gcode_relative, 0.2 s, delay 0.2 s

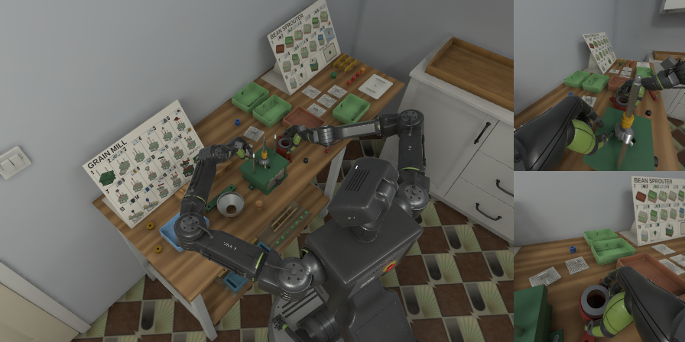R 591 -173 38, 23 54 -81, 92 -38 0, 43, tips 14 7 124, 15 85 125, 7 45 63, -10 43 56, -22 42 51. L 563 20 127, -29 -51 -81, -82 57 -7, 3, tips 15 -33 125, 16 -60 125, 6 -44 74, -10 -40 66, -22 -39 60. Base. Camera -218 490 1287, 49 -31 -81, -55 -83 -1

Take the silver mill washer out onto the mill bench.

T1 G91 G1 X0.0 Y0.0 Z0.0 A0.0 B0.0 C0.0 S28.1
T2 G91 G1 X-4.1 Y-7.0 Z-10.2 A0.0 B0.0 C0.0 S3.4
